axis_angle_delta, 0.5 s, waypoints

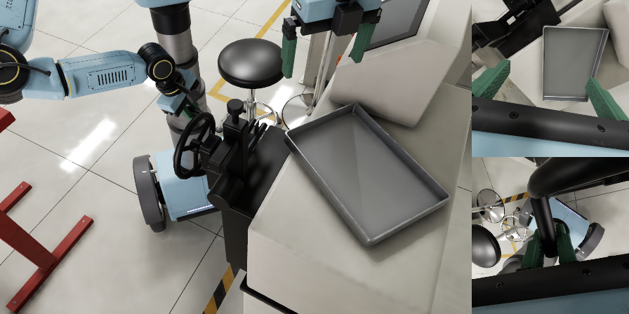R 228 -5 246, -2 32 -95, 68 -69 -25, 18. L 505 182 592, 0 0 -100, 0 100 0, 110. Camera 908 -78 964, -57 16 -81, 29 96 -2

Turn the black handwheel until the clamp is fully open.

right position: 2.1 -1.9 -9.6; rotation: 0.59 0.31 -0.74 0.5; gripper: 1.2
left position: -0.1 0.0 0.0; rotation: 0.45 -0.53 0.72 0.4
